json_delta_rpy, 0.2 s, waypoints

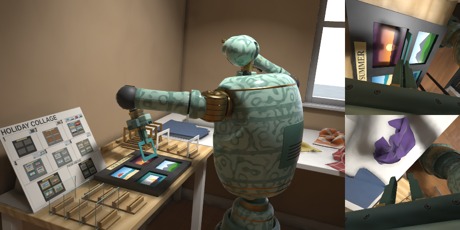R 321 -370 306, -1 1 -100, -96 29 1, 26. L 463 220 107, -43 -6 -90, -85 -30 42, 2. Base. Camera -608 1219 605, 65 -72 -24, -73 -68 6

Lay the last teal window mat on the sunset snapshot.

{"right": {"position": {"x": -0.1, "y": 0.1, "z": 0.0}}, "left": {"position": {"x": -0.1, "y": -0.6, "z": -1.4}, "rotation": {"roll": 0.1, "pitch": 0.0, "yaw": 0.0}, "grip": 0.00}, "base": {"forward": 0.0, "left": 0.1, "turn_left": 0.0}}
